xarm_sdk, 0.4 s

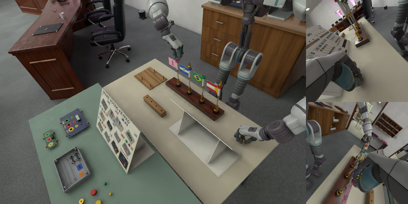R 429 -195 297, 1 0 -100, 0 100 0, 1, tips 22 49 152, 34 70 154, 8 71 154. L 480 433 24, 1 0 -100, -26 97 -1, 2, tips 22 -45 153, 34 -64 154, 8 -70 155. Base. Camera 1125 620 1017, -32 -60 -73, -79 60 -14
right.set_servo_cartesian([429.0, -195.1, 297.3, -180.0, 0.4, -179.9])
right.set_gripper_position(5)
right.move_thumb(22.4, 49.2, 152.1)
right.move_index(33.6, 70.0, 154.2)
right.move_middle(8.5, 70.6, 153.5)
left.set_servo_cartesian([479.9, 432.9, 24.5, -179.6, 0.7, -164.8])
left.set_gripper_position(12)
left.move_thumb(21.8, -45.3, 152.9)
left.move_index(33.6, -64.4, 154.1)
left.move_middle(8.4, -70.5, 154.6)
base.move(0.0, 0.0, 0.0)

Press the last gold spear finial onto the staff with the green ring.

right.set_servo_cartesian([429.1, -195.9, 286.6, -179.9, 0.3, -179.9])
right.set_gripper_position(1)
right.move_thumb(23.5, 67.7, 145.2)
right.move_index(31.5, 60.2, 150.7)
right.move_middle(8.0, 61.2, 149.1)
left.set_servo_cartesian([480.0, 432.7, 24.3, -179.6, 0.6, -164.8])
left.set_gripper_position(0)
left.move_thumb(22.5, -56.1, 149.5)
left.move_index(32.5, -60.2, 152.5)
left.move_middle(8.7, -64.8, 152.2)
base.move(-0.1, -0.1, 0.0)
